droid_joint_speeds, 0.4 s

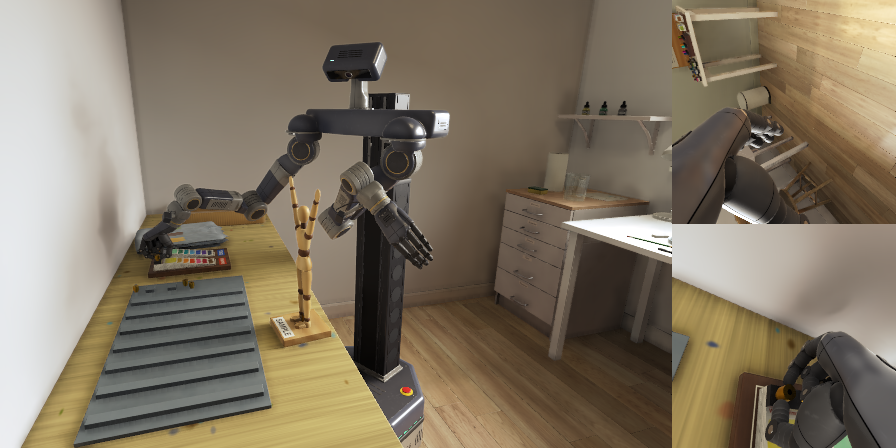R joints 54 45 -62 81 9 -83 56, 557 -400 50, -1 0 -100, 67 -74 -1, 8, tips 18 31 106, 18 63 108, 7 44 63, -10 41 57, -22 42 51. L joints -69 45 81 135 -95 -93 -35, 199 341 186, -70 29 -65, -58 -76 29, 96, tips 15 12 123, 21 -106 124, 4 -106 125, -13 -107 122, -28 -104 102. Torso joints 515. Base. Camera 1057 882 533, -70 -66 -27, -69 72 1

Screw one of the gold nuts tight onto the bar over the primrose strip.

[0.49, 0.17, -0.13, -0.15, 1.49, 0.75, -2.36, 0.92, -0.001, -0.003, 0.000, 0.000, 0.000, 0.000, 0.000, -0.003, 0.024, 0.001, -0.002, 0.008, -0.001, -0.006, 0.011, 0.01, 0.00, -0.01, 0.00, 0.00, 0.00, 0.00, 0.00, 0.000, 0.000, 0.000, 0.000, 0.000, 0.000, 0.000, 0.000, 0.000, 0.000, 0.000, 0.000, 0.000, 0.000, 0.000, -0.001, 0.000, 0.000, 0.000]
